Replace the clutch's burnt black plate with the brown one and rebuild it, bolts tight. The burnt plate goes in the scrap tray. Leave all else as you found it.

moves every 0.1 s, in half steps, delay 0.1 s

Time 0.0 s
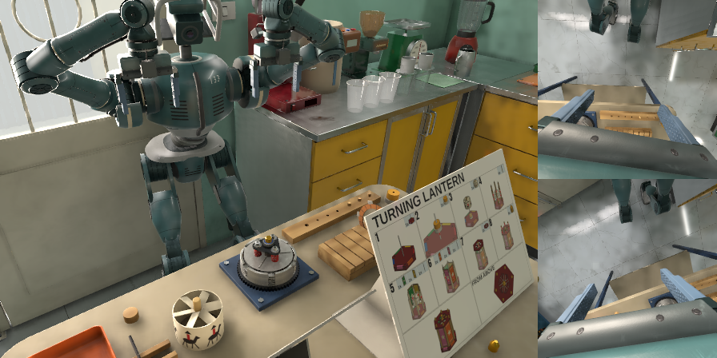C530 R430591485500600500591500542110e364570490 L507590517500600499590501543110e547570569

hold
R500496500 L500496500
R500484500e500484500 L500484500e500484500
R500466500e500466500 L500466500e500466500
R500452500e500454500 L500452500e500454500
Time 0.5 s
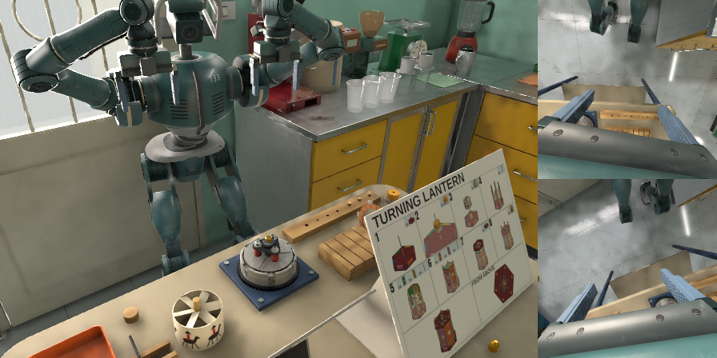C530 R430587485500600500591500542110e364566490 L507586517500600499590501543110e547566569

R500444500e502452501 L500444500e498450499
R500448500e502452501 L500448500e498452499
R500454500e500456500 L500454500e500456500
R500458500e500458500 L500460500e500458500
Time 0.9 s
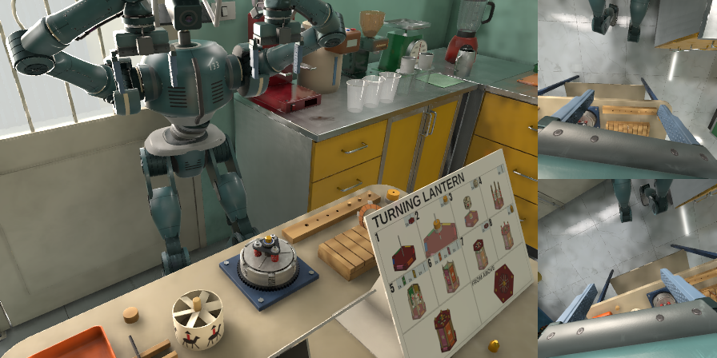C530 R430576485500600500591500542110e364556490 L507575517500600499590501543110e547556569

R500460500e500458500 L500460500e500460500
R500462500e500460500 L500460500e500460500
R500468500e498462499 L500468500e502462501
R500482500e495474497 L500482500e505474503
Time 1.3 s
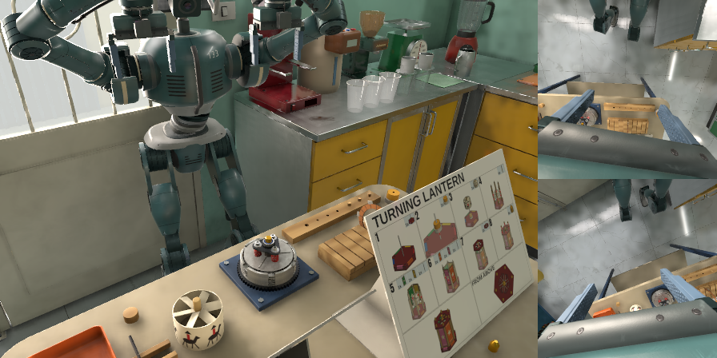C530 R430568485500600500591500542110e364548490 L507567517500600499590501543110e547548569

hold
hold
hold
hold
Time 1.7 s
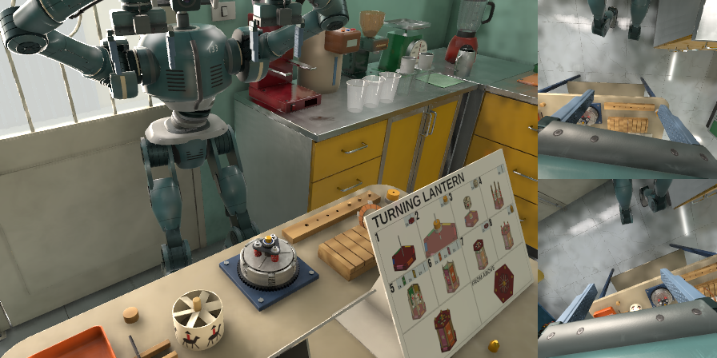C530 R430567485500600500591500542110e364546490 L507566517500600499590501543110e547546569

hold
B503498502
B511493506
B521486511
B531479516
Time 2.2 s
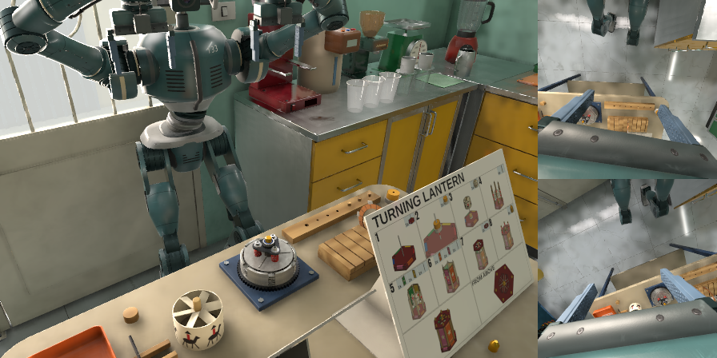C530 R431567481500600500590500544110e365546484 L507566514500600499590501544110e547546566

B539474520
B545470524
B549468526
B551466527
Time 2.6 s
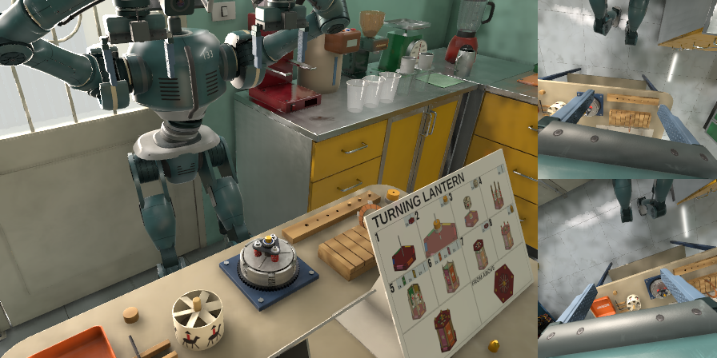C530 R436567459500600500587500550110e369546458 L509566497500600499586501550110e545546552

B551466527
B549468526
B544471523
B537475520
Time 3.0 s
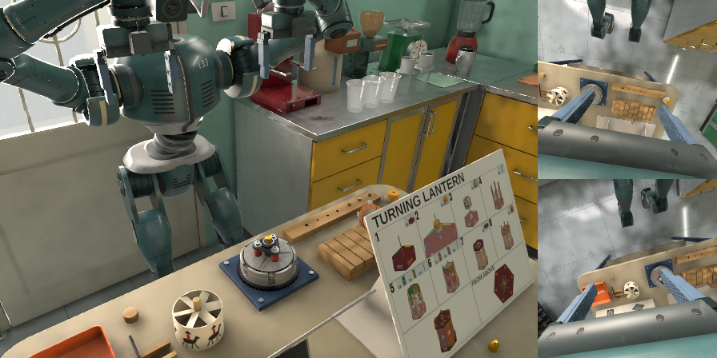C530 R443567434500600500583500556110e376546429 L513566478500600499582501557110e545546536

B530480516
B521487511
L500500502 B510493506
hold
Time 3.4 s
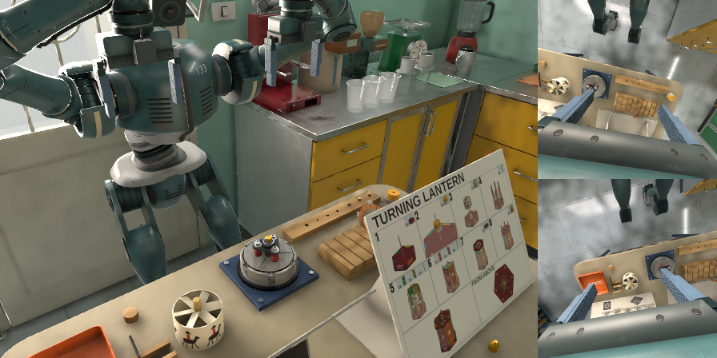C530 R447568423500600500581500559110e380546415 L515566469500600499580501560110e545546529

hold
hold
hold
hold
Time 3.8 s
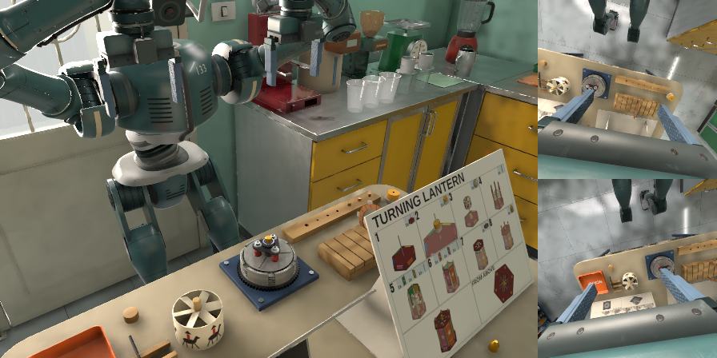C530 R446567424500600500581500559110e380546416 L515566470500600499580501560110e545546529

hold
hold
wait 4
R498520482500500500460e486500501
R495542464500502500460e472500505
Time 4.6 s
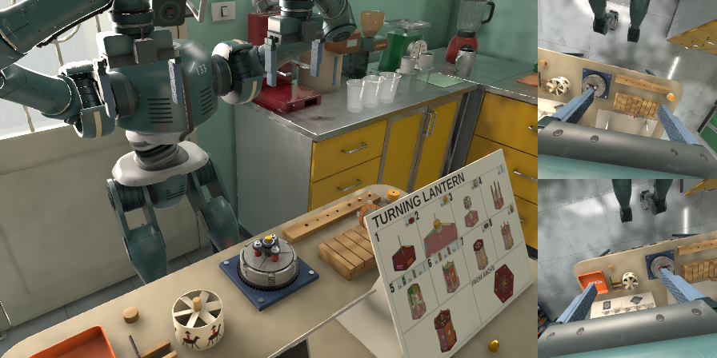C530 R446569422500600500581500559109e379546416 L515566470500600499580501560110e545546529

R493560446500502500460e465500507
R492568436500502500460e469510501
R491574432500502500460e475524492
R491576432500502498460
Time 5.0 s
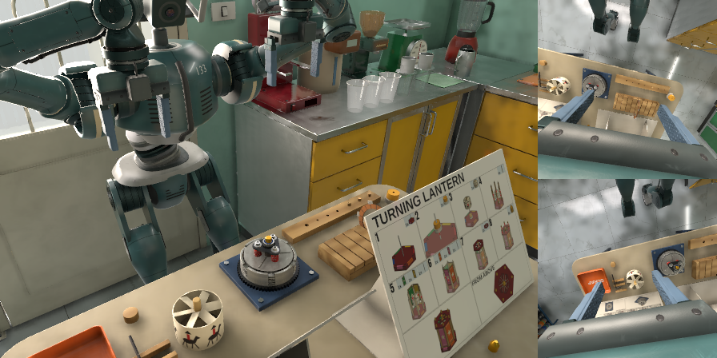C530 R444583410499600500582500558073e373549416 L515566470500600499580501560110e545546529

R491576432500502498460
R491576432500502500464
R493576432
R493576432498502500500
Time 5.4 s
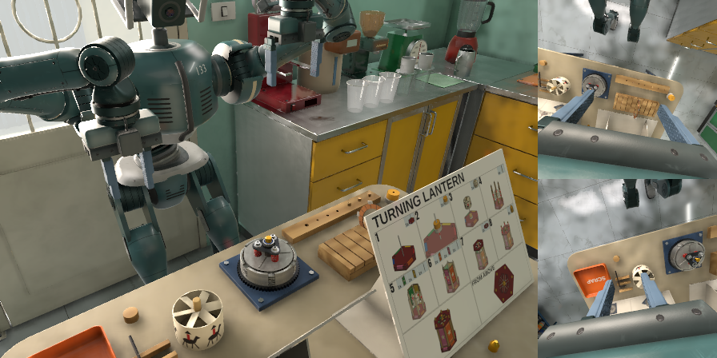C530 R442599395499600501582500557037e371557412 L515566470500600499580501560110e545546529

R491576432498502499500e498530490
R491576432
R491576432500502498500
R492580436
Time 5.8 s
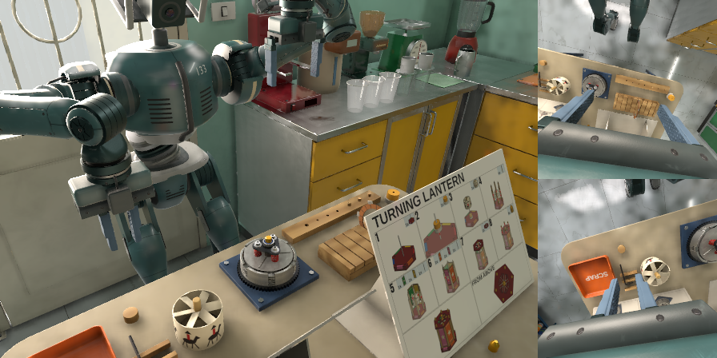C530 R441616381500600500583500556028e371564410 L515566470500600499580501560110e545546529

R493586448498502500500
R497592462498502500500
R499596478
R500596490
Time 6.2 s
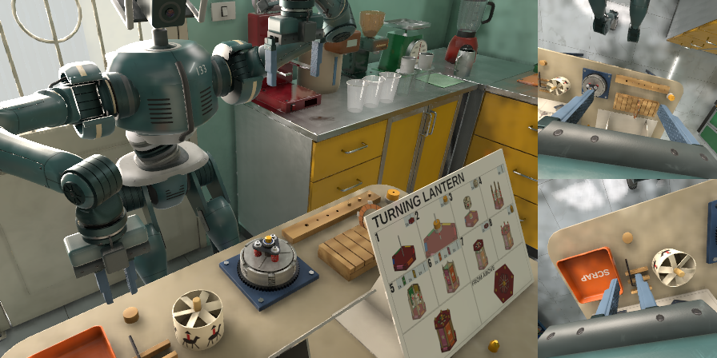C530 R439635373500600500583500555028e373572407 L515566470500600499580501560110e545546529

R499582496
R500560498
R502532500
hold
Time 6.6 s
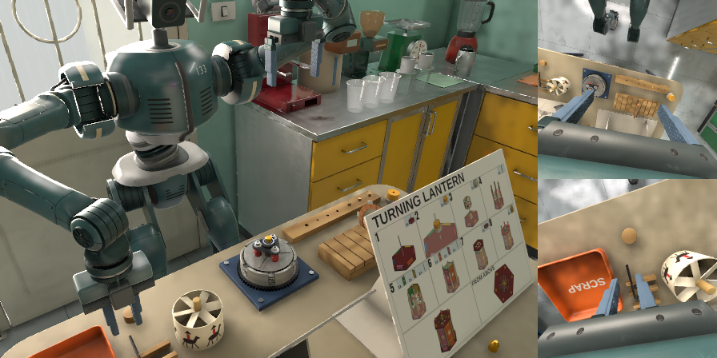C530 R439649372500600500583500555028e374578406 L515566470500600499580501560110e545546529

hold
hold
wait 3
R503526495500500500490
R508550490
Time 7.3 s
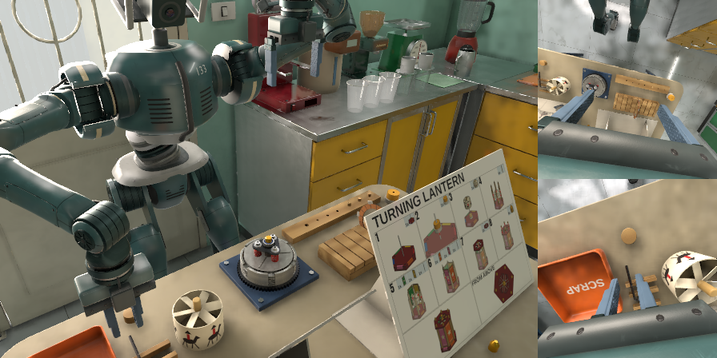C530 R439649372500600500583500555028e375579406 L515566470500600499580501560110e545546529

R506558492
R503546497
R502528500
R500510500
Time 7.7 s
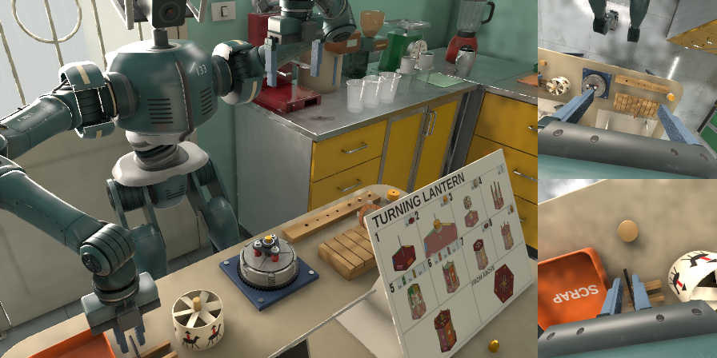C530 R440660371500600500583500555018e378583405 L515566470500600499580501560110e545546529

hold
R500500500500500500482
hold
hold
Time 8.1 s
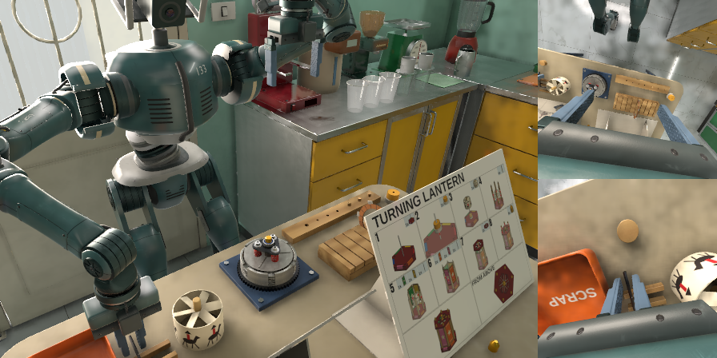C530 R441660371500600500583500555010e378583405 L515566470500600499580501560110e545546529

hold
hold
hold
R500472500
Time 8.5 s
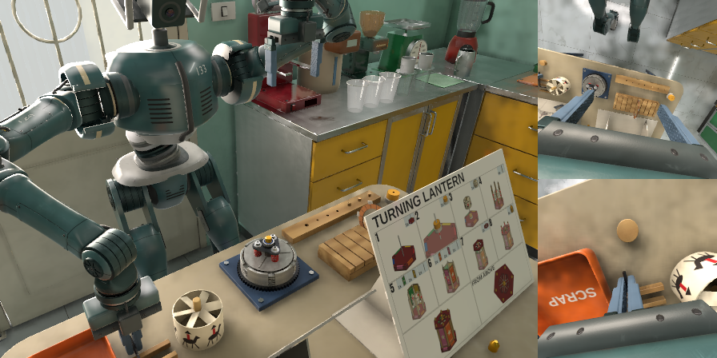C530 R441660371500600500583500555004e378583405 L515566470500600499580501560110e545546529

R500444500
R500418502e489460505
R503410505499498496500 L497502497500502500460
R520416516491490482500 L486510479500508500460e489486488
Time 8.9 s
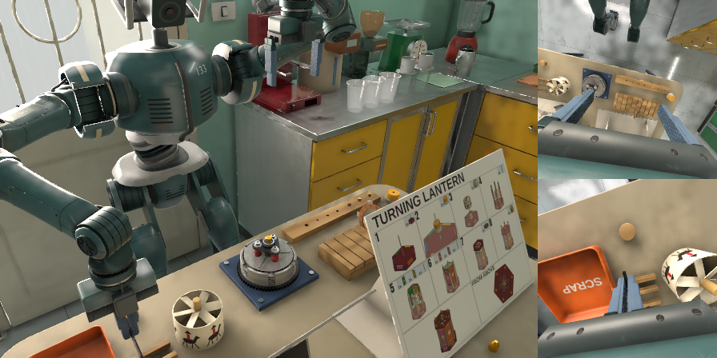C530 R441645371501600499583499556004e375576406 L515566470500600499580501559104e545546529

R536434530483480465500 L472518455500516500460e476474477
R547456540476476454500 L459526434500524500460e460464463
R552468543473474451500 L451530421500530500460e453472446
R556472544473472449500 L450534416500532500460e455492429
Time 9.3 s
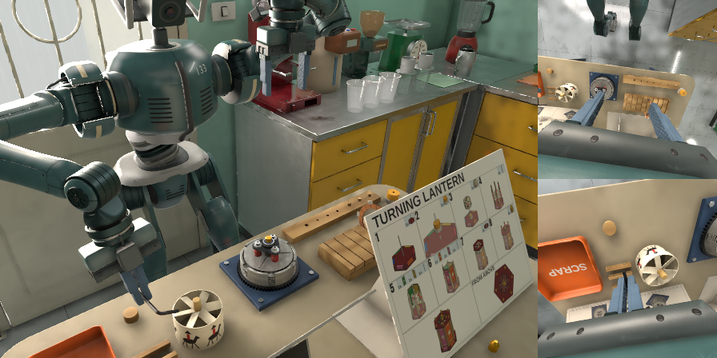C530 R450634378531594486571487569004e362575410 L507571457500600500589500546068e537540521

R555472546474472447500 L449536414500532500460e455508420
R555472548474472447500 L449536412498532500463e453516419
R553470548473472449500 L448534414498534500500e447520421
R551468549473472449500 L448534414498534500500e439522422
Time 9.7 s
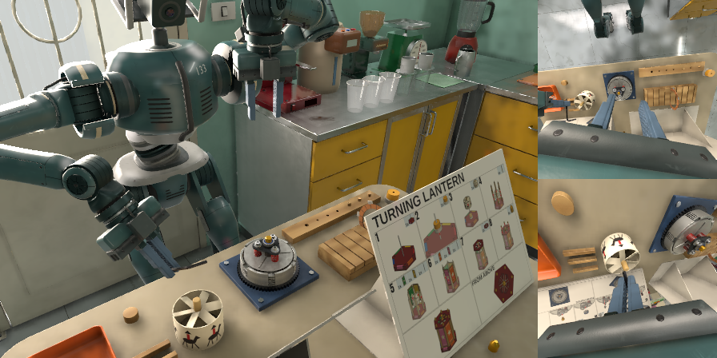C530 R462628389567572480548479585004e352580414 L497578439500600500597500523032e527543504

R550468551473472449500 L448534414500532500500
R550466551473472449500 L448534414500532500500
R548466552475472449500 L448534418498532500500
R541470547478474454500 L462526437498524500500
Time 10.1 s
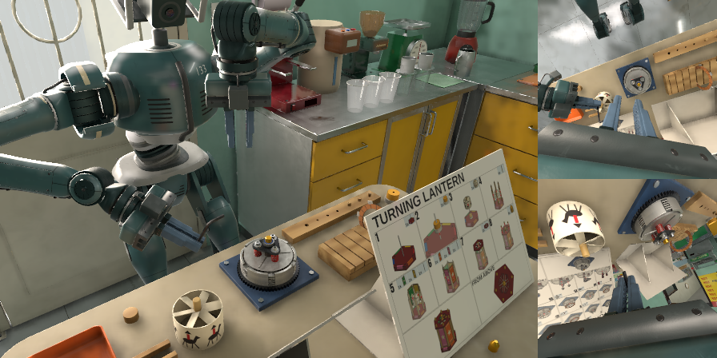C530 R473621399591538485522484596004e349586416 L486586421500600501600500500022e511549488

R534474543480478462500 L475516457498516499500
R533476539481480466500 L482510469498512500500
R533476539481480464500 L489506482
R528478536482482463500 L496502493500502500500
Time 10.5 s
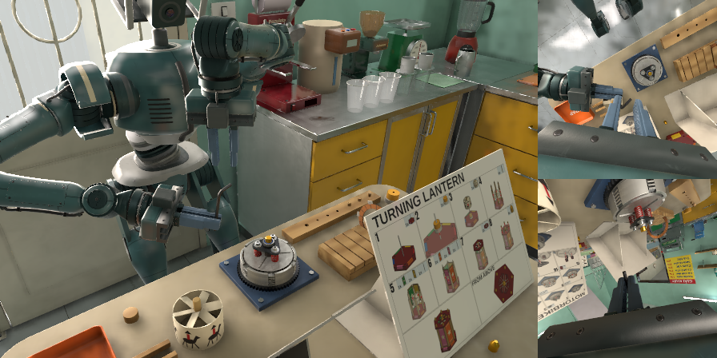C530 R480615409599510498503495600004e351601416 L482588414500600500600500490022e502553483

R516486523488490476500 L500500500
R506494507
L500500500
hold
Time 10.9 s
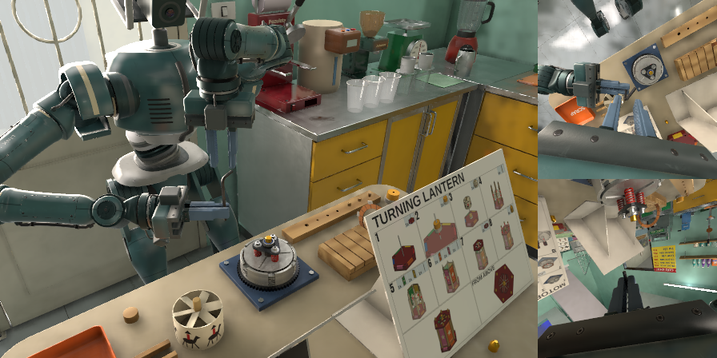C530 R482613411600500502498500600004e353608417 L482588414500600500600500490022e502553483

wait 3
R502500501500510500500 L500500500500480500500
R503500503500520500500 L500500500500460500500
R500502502502526500500 L500500500500452498500
R499500496502530500500 L502500500500446498500
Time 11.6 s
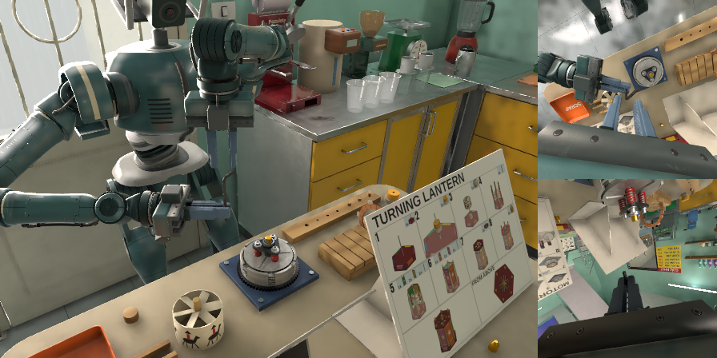C530 R483613412600500493507500600004e353620422 L482588414500600500600500509022e501553483

R499500496500536500500e534616570 L502500500500434500500
R499498496500538500500e556634593 L502500500500424500500
R497500497500528500500 L500500502500416500500
R497502497 L500500500500410500500
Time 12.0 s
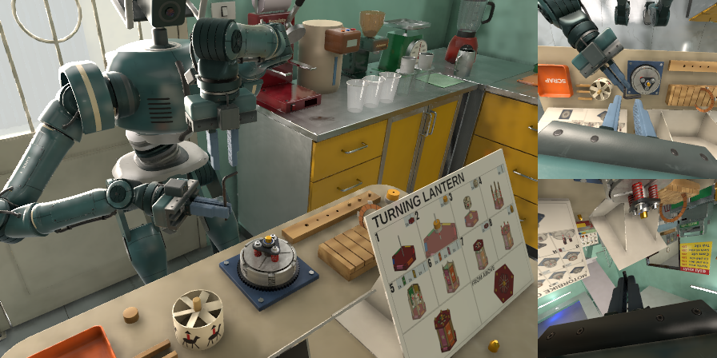C530 R482613411595500468532500595004e362642438 L482588414500600500583500556022e501552483

L501500498500406498500
L500500498500404498500
L500500500498404500500e500488506
L500500502498406500500
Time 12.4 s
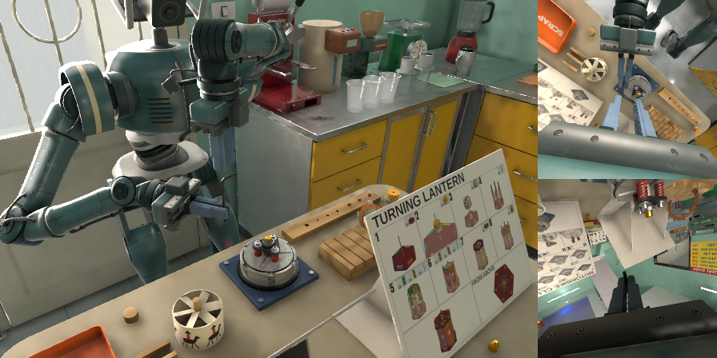C530 R482613411594500466534500594004e362643438 L482588413500600500528500596022e500550484

L502500501500406498500
L502502500500406500500
L500500498500404500500
L502500500500404500500
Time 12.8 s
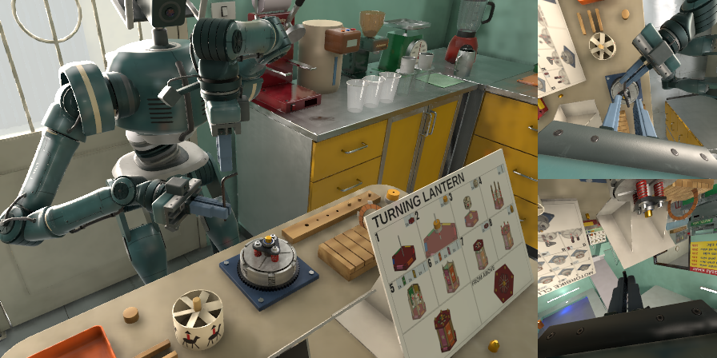C530 R482613411594500466534500594004e362643438 L482589414500600500461500592022e500549484

L500500500500404498500
L502500500500406498500
L500500500498406500500
L502500500498404500500e495486505
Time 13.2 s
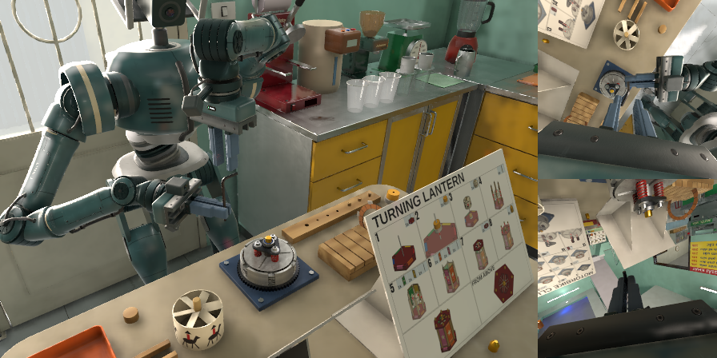C530 R482613411594500466534500594004e362643438 L482588413500600500411500545022e499548485

L502500500500404500500
L500500500500406498500
L500500500500406498500
L502500500500404500500
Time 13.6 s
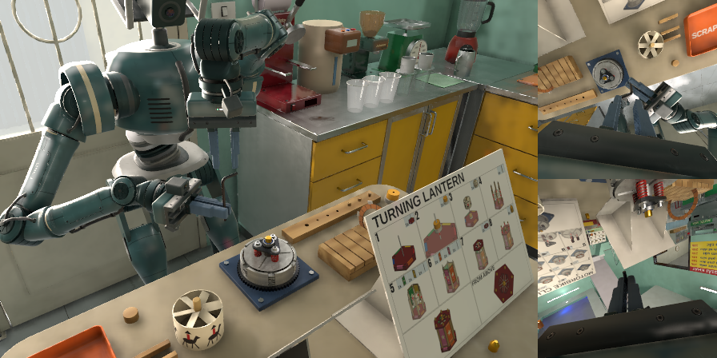C530 R482613411594500466534500594004e362643438 L482589413500600500403500477022e498546485

L502500500500404500500
L502500500500406500500
L500500500500406498500
L500500500500404498500
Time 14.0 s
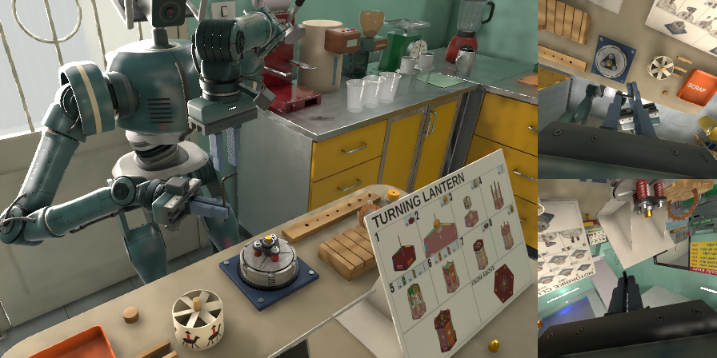C530 R482613411594500466534500594004e362643438 L483589413500600500440500420022e496545486

L500500500500404500500
L500500500498406500500
L502500500500406498500
L502500500500406498500e500500500
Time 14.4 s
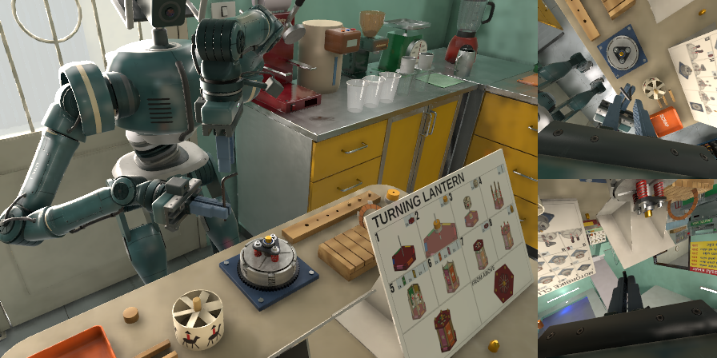C530 R482613411594500466534500594004e362643438 L483589413500600500506500400022e495544486

R500500500 L500502500500408500500
L502502500498416500500
L500500500500446500500
L500498500500478500500
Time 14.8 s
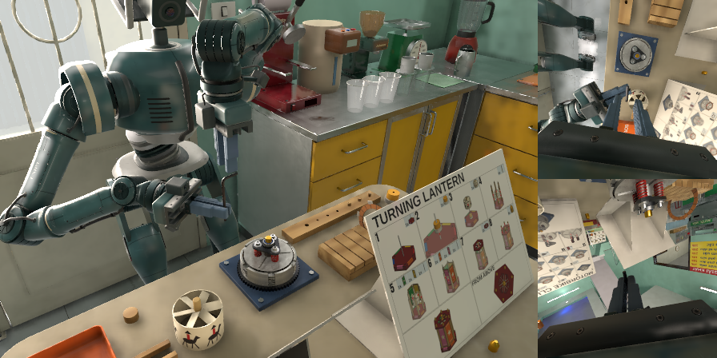C530 R482613411594500466534500594004e362643438 L483589413500600500564500423022e495543486

L500500500
hold
hold
hold
